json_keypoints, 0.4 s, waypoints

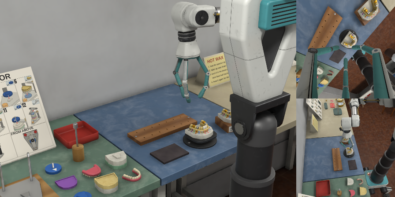R 410 -119 175, -11 -2 -99, -99 -12 12, 50, tips 0 -32 200, 27 16 200, -27 16 200. Base. Camera -753 878 869, 74 -52 -42, -58 -82 -1
{"arm": {"points": [424.0, -116.1, 294.2, 444.9, -114.6, 170.9, 375.5, -122.9, 179.1], "thumb": [0.0, -31.6, 199.6], "index": [27.4, 15.9, 199.6], "middle": [-27.2, 15.9, 199.5]}, "base": [0.0, 0.0, 0.000]}

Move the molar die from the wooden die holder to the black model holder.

{"done": true}
